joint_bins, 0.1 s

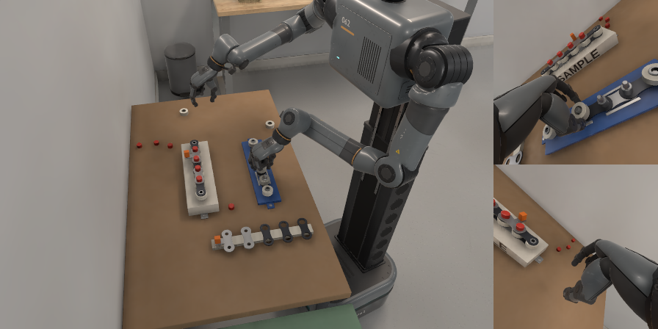R joints -26 53 1 120 30 -53 32, 439 -442 153, -1 -1 -100, 99 -17 0, 31, tips 17 14 123, 26 78 125, 6 44 75, -13 40 66. L joints 10 9 -76 94 -24 -75 74, 357 -117 48, 0 0 -100, -99 16 0, 17, tips 17 -24 124, 26 -69 125, 6 -45 64, -13 -42 57. Torso joints 844. Base. Camera 821 763 1012, -30 -66 -69, -90 43 -2

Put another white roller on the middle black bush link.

128 128 128 128 128 128 128 83 128 128 128 128 128 128 128 128 128 128 128 128 128 127 128 125 127 130 129 4 128 128 128 128 128 128 128 128 128 128 128 128 128 128 128 128
